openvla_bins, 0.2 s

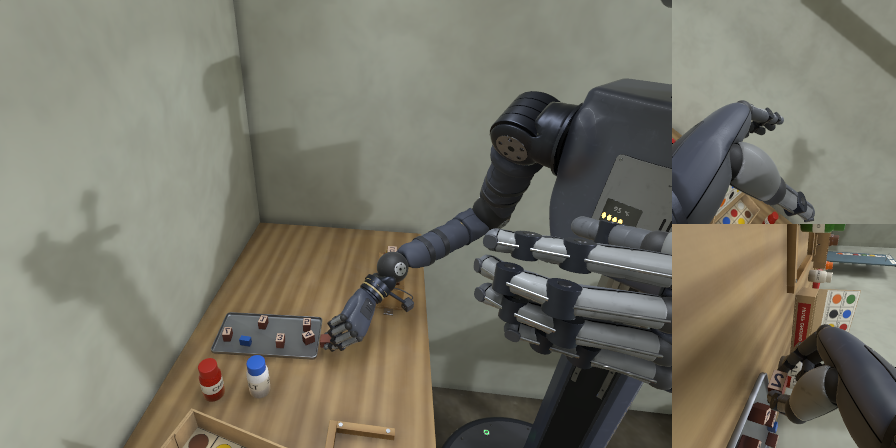R -15 265 913, -78 52 33, -4 49 -87, 10, tips 15 28 124, 16 62 125, 7 44 70, -10 41 62, -21 40 55. L 145 10 270, -59 -28 76, 80 -12 59, 96, tips 15 12 123, 21 -106 124, 4 -106 125, -13 -107 122, -28 -104 102. Base. Camera 737, -1 -86 -51

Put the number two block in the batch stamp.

133 108 123 112 149 124 0 128 128 128 128 128 128 128 128 126 128 128 126 128 128 128 128 128 128 128 128 128 255 128 128 128 128 128 128 128 128 128 128 128 128 128 128 128 128 128 128
